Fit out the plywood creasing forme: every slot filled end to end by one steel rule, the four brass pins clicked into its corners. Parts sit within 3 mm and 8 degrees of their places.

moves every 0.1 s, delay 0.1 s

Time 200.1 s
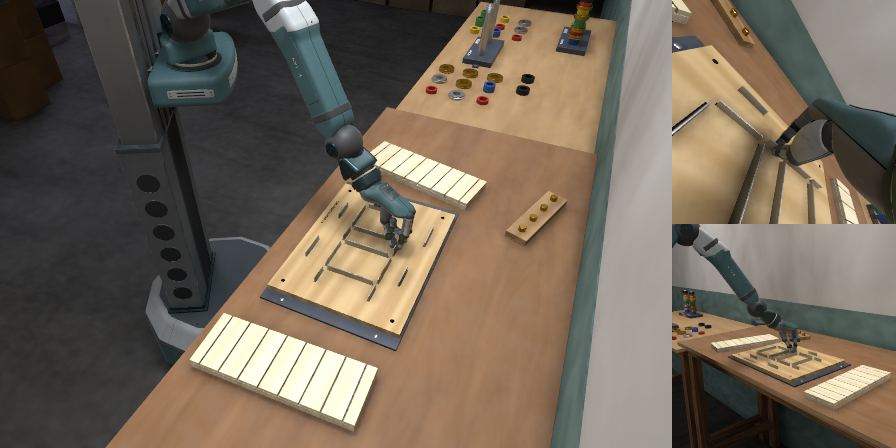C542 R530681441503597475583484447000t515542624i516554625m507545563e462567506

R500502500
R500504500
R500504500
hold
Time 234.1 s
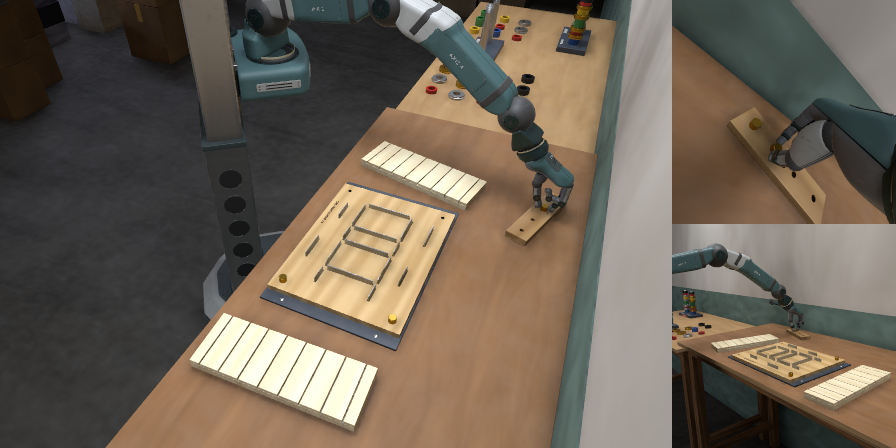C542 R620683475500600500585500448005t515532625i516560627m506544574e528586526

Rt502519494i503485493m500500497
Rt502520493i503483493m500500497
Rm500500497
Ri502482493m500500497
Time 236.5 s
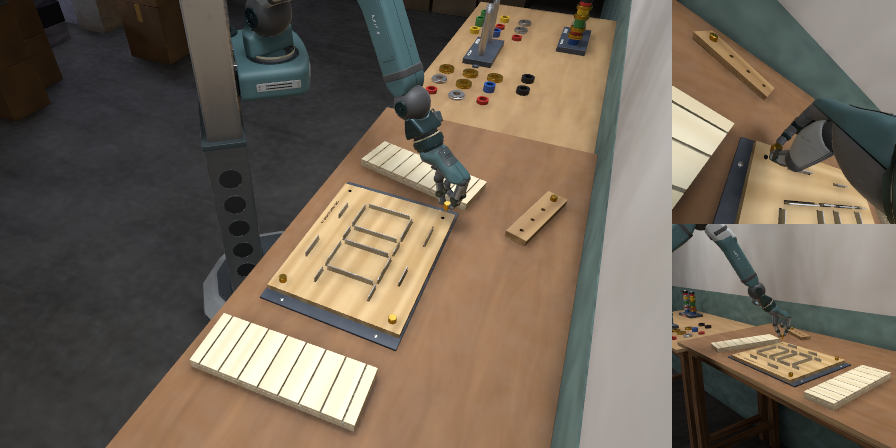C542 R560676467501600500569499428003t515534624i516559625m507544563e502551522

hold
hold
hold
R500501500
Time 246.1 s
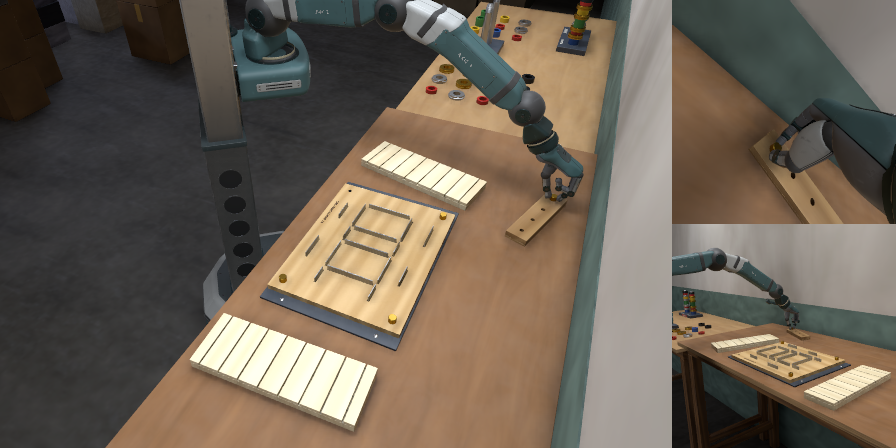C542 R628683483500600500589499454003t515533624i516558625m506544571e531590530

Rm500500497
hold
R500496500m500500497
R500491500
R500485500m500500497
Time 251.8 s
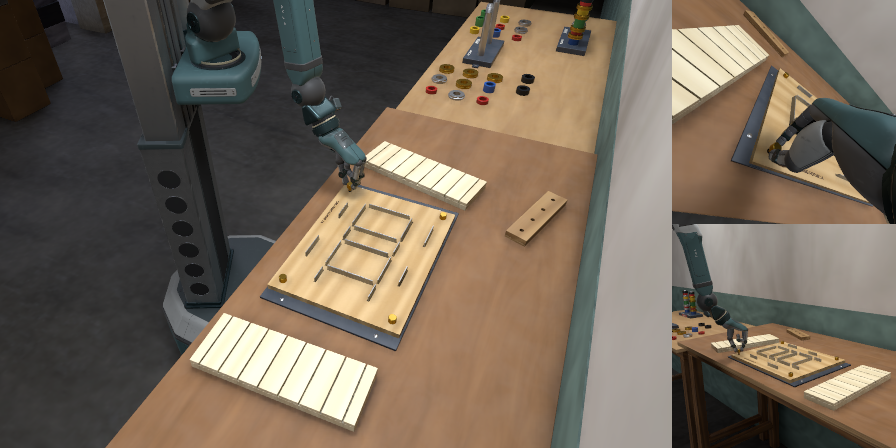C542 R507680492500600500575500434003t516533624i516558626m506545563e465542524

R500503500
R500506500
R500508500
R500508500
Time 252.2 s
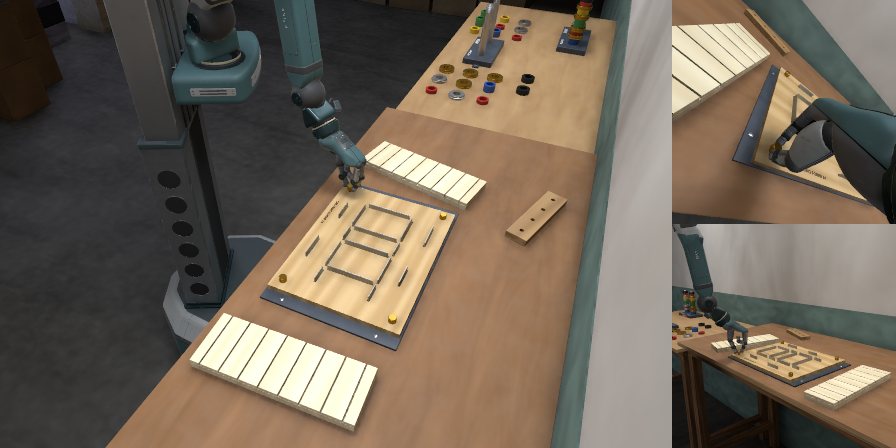C542 R507681492500600500575500434003t516534624i516558626m506545563e466543523

R500507501
R500507501t500516495
R500505500
R500502500
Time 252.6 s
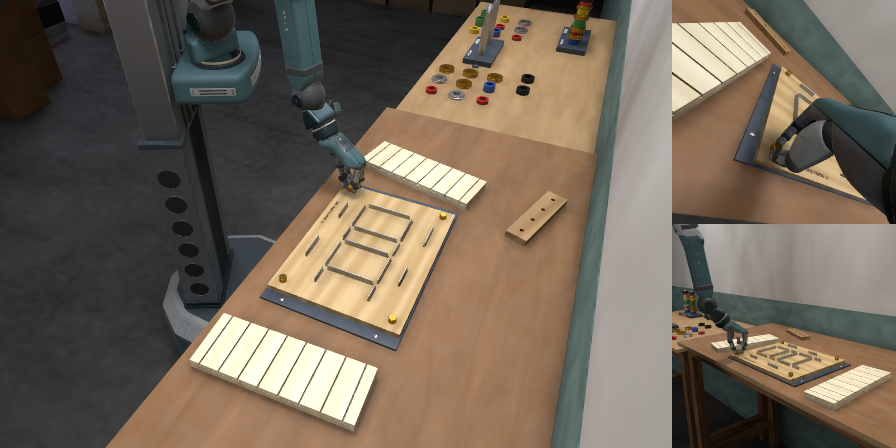C542 R507683492500600500575499434003t515534624i516558626m506545563e467545522

R499497500
hold
hold
R500498500t501513496i502486495
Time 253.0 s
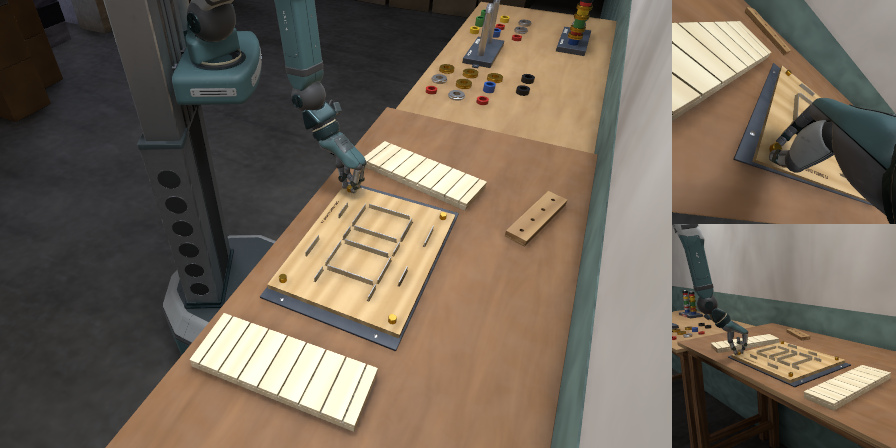C542 R507682492500600500575500434003t515533624i516558626m506545563e467544522

Rt501504499i501495499
Rt500499500i500501500
Rt500497500i500503500
Rt500496500i500504500
Ri499503500
Rt500499500i499504500m500500502
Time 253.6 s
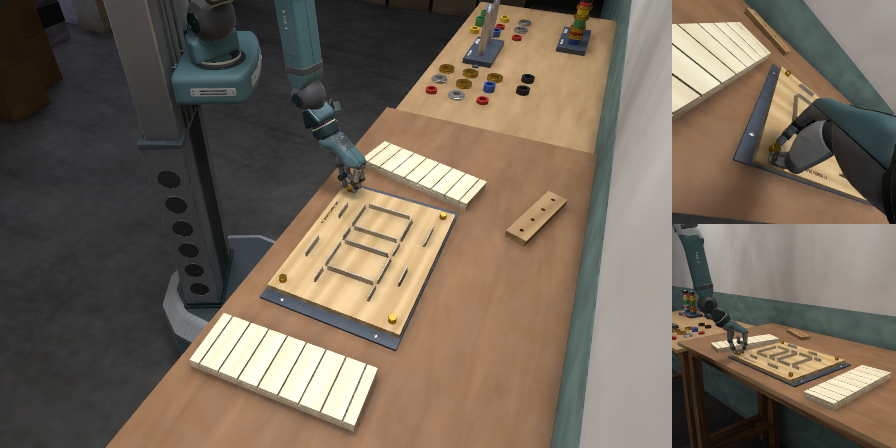C542 R507682492500600500575500434008t515530624i516561626m506545563e466544523

Rm500499505
Rm500497506
Rm500500505
R500499500m500500504
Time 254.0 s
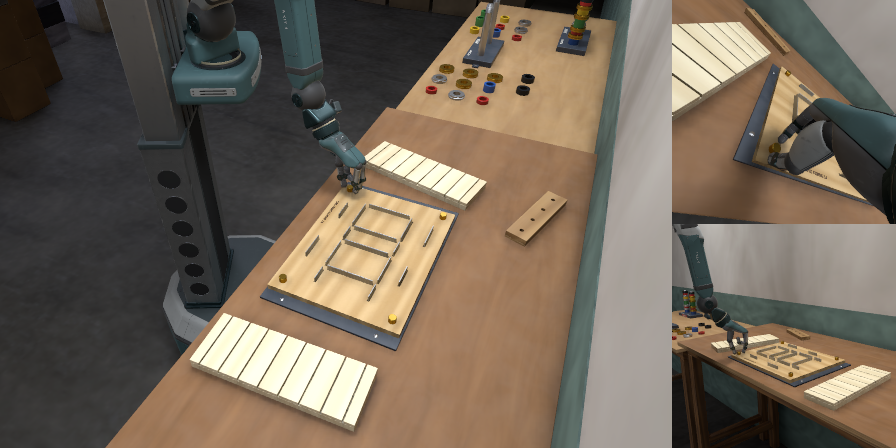C542 R507682492500600500575500434011t515529624i515565626m506544566e466544523

R500494500m500501504
R500489500m500501503
R502489499m500500502
R505493497m500500502
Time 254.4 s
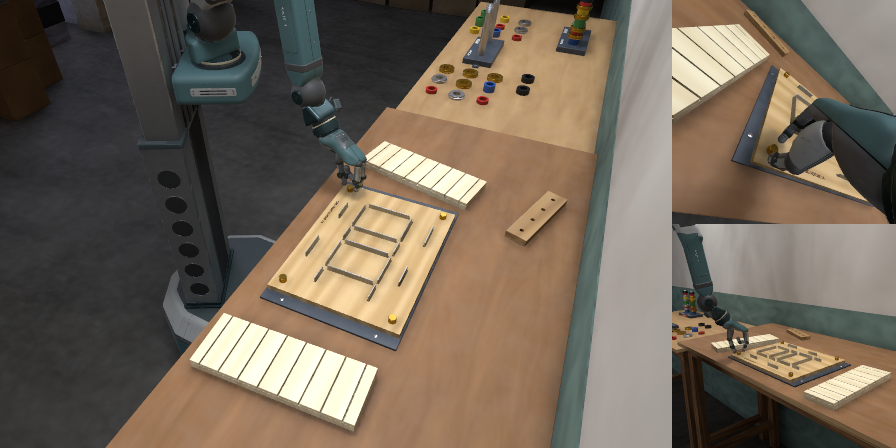C542 R507680492500600500575500434011t515529624i515565626m507544571e465542524

R508497495
R509499494m500500502
R506500496500500500500
hold
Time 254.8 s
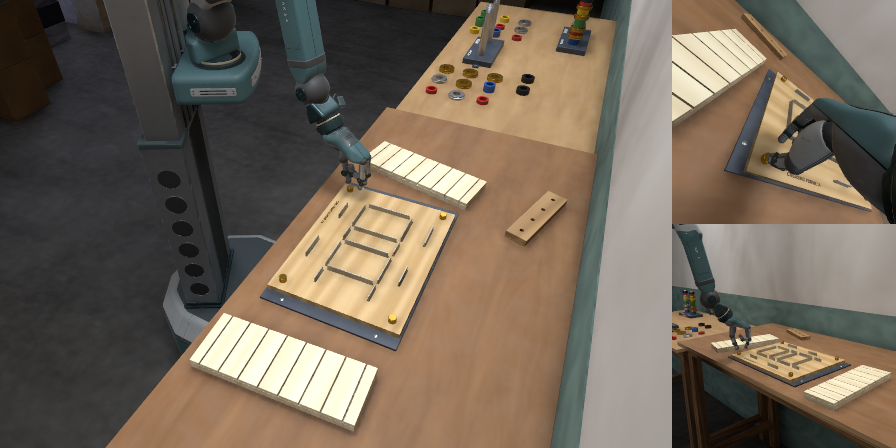C542 R509678490500600500575500434011t515529624i515565626m507544573e465541525

hold
hold
R500504500
R500510500
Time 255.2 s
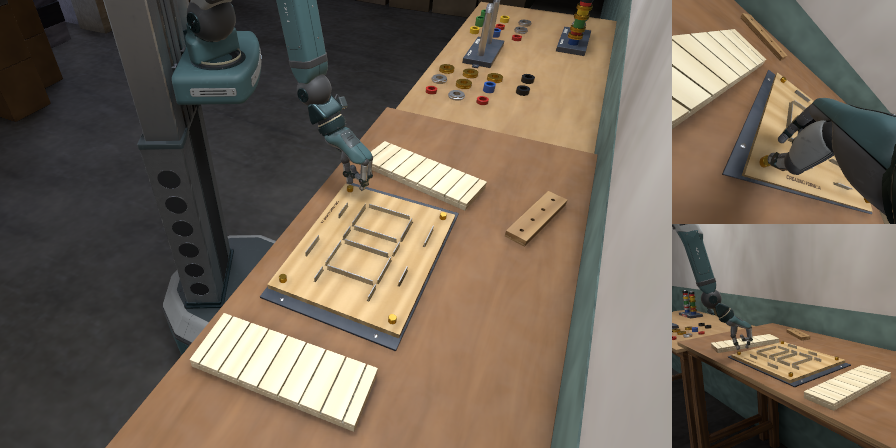C542 R510678490500600500575500434011t515529624i515565626m507544574e465542524

R500517500
R500521500
R499521500
hold
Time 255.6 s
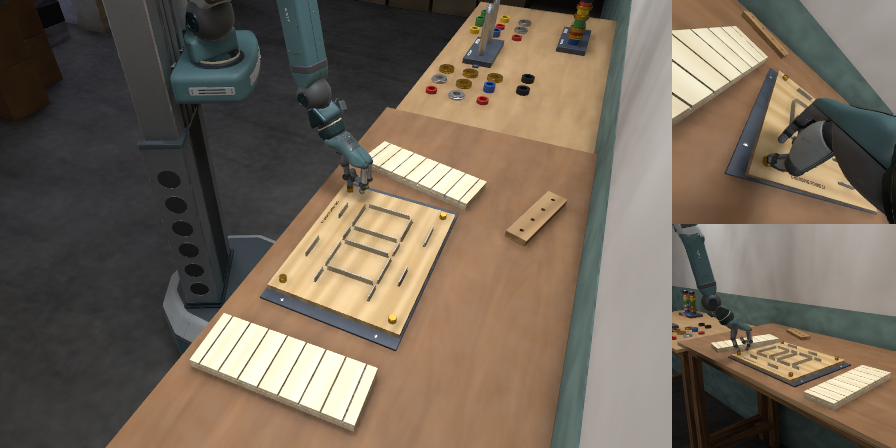C542 R510680490501600500575500434011t515528624i515565626m507544574e467544523

R500515498
R502502498500500500500t501499502i500501499
R502502498500500500500t501498502
Ri500501500
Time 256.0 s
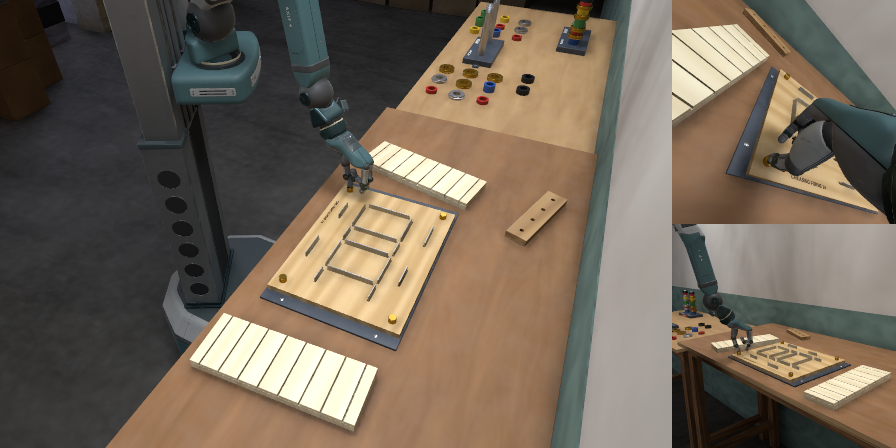C542 R511680490499600502575502434012t514528624i515565625m507544574e466544523

R499503500
hold
Rt501500501i500499500
R499501500499500499500t501501500
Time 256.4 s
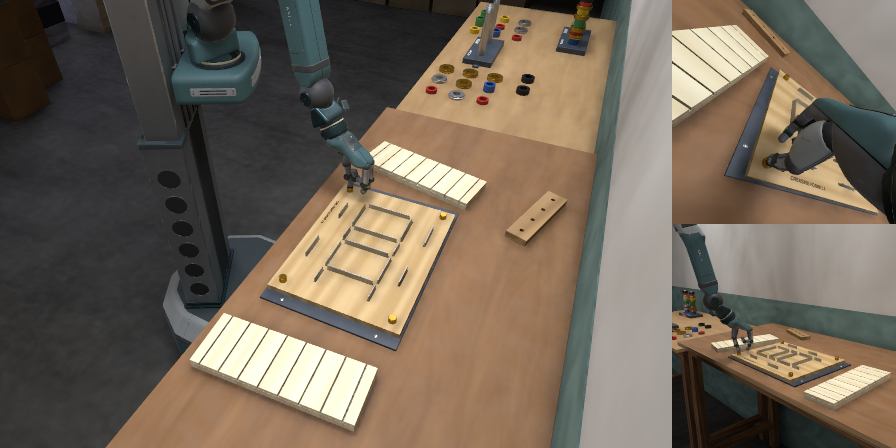C542 R511680489499600502575502434012t514528625i515566626m507544574e466543523

R498498500498500498500
R498497500t501501500i500499500
hold
R499499500
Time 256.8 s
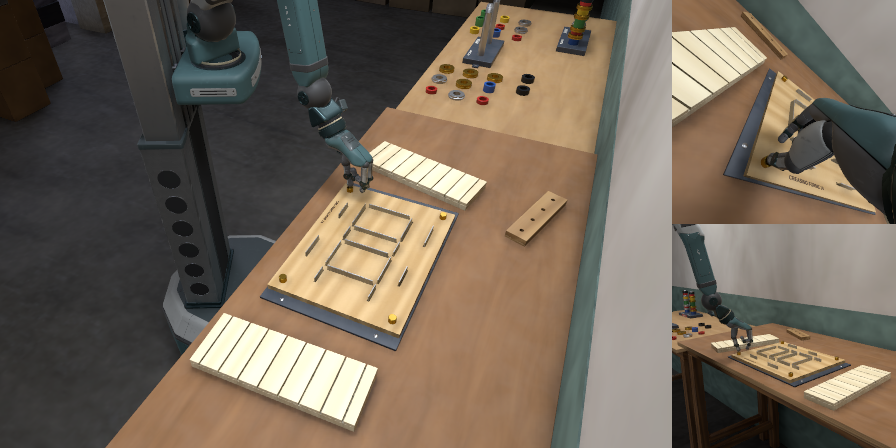C542 R511679490501600500575499434011t515529625i515565626m507544574e466543524

hold
hold
R500495500
R499487501
R498478502
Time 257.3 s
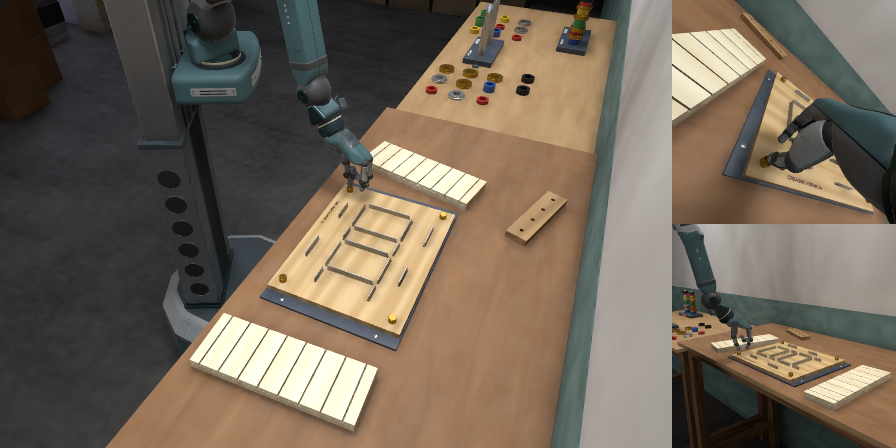C542 R510678489501600500575499434010t515529625i515565626m507544574e465542524

R496470503
R494464505t500488500i500512500
R493460505t500479500i500521500
R493462506
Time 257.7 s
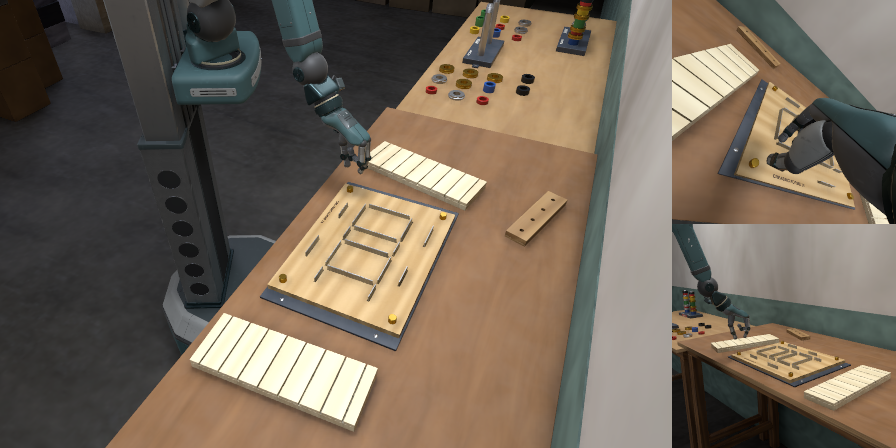C542 R508664491501600499575499434018t515524625i515570626m507544574e457534531

R494468505t500488499
R496475504
R497481502
R498489501
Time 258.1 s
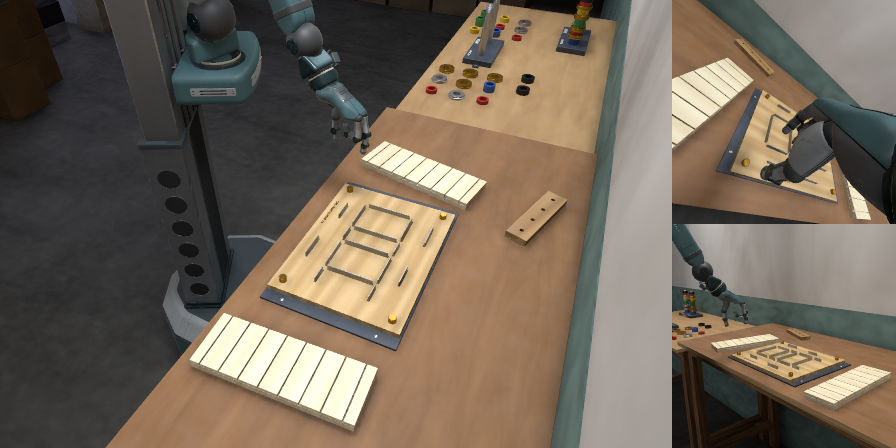C542 R506651493501600499575499434041t515508624i515586626m507544574e445526541

R499496501
hold
hold
hold
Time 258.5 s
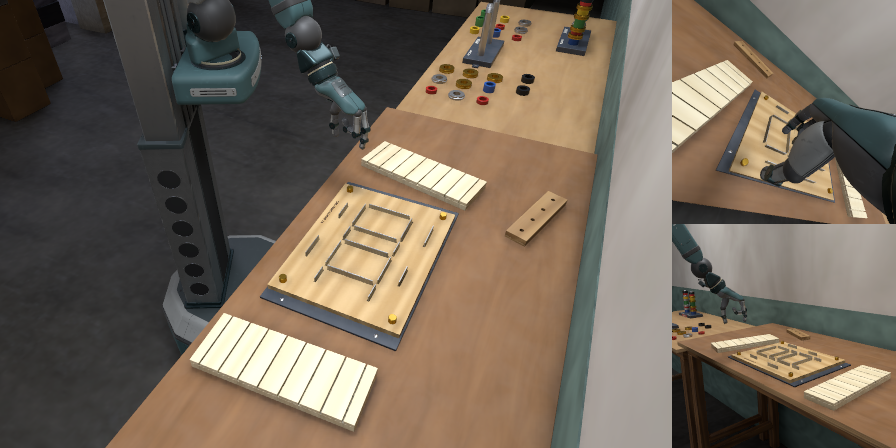C542 R506649493501600500575499434042t515508624i515586626m507544574e443525544

hold
hold
hold
hold
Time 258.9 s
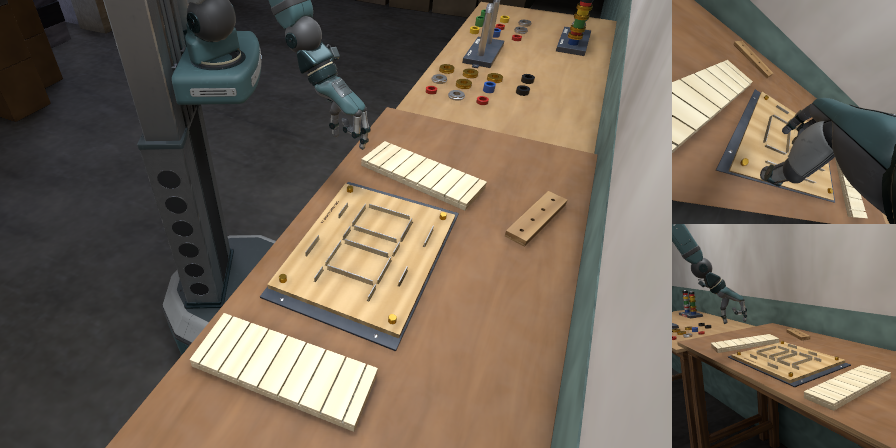C542 R506649493501600500575499434042t515508624i515586626m507544574e443525544

hold
hold
hold
hold
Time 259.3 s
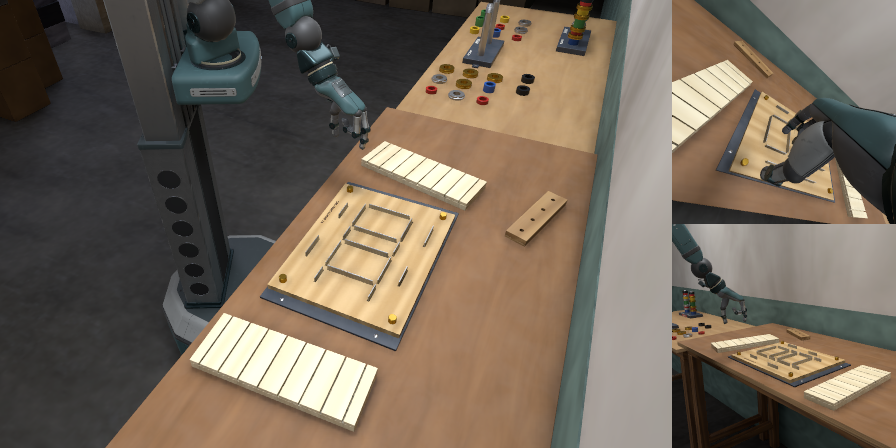C542 R506649493501600500575499434042t515508624i515586626m507544574e443525543

done
